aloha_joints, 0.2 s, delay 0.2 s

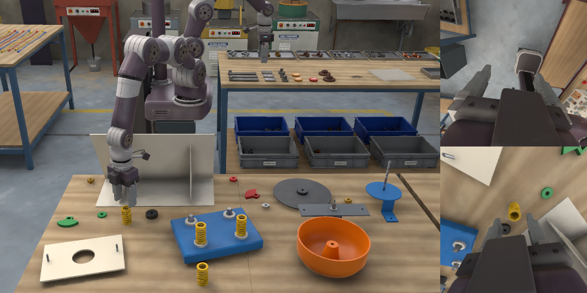R joints 120 47 19 91 0 23 9, -146 -548 94, 0 0 -100, -79 62 0, 54. L joints 18 18 -2 114 0 50 -18, 398 301 333, 0 0 -100, 0 -100 0, 94. Torso joints 839. Base. Camera 96 -1803 914, 5 89 -45, 100 -4 2
[0.321, 0.319, -0.029, 1.984, -0.001, 0.868, -0.321, 1.00, 2.091, 0.821, 0.328, 1.591, -0.005, 0.397, 0.151, 0.58, 0.839, 0.000, 0.000, 0.000]

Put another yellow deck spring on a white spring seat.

[0.322, 0.320, -0.029, 1.984, 0.000, 0.868, -0.322, 1.00, 2.091, 0.919, 0.351, 1.530, -0.006, 0.339, 0.151, 0.58, 0.839, 0.000, 0.000, 0.000]
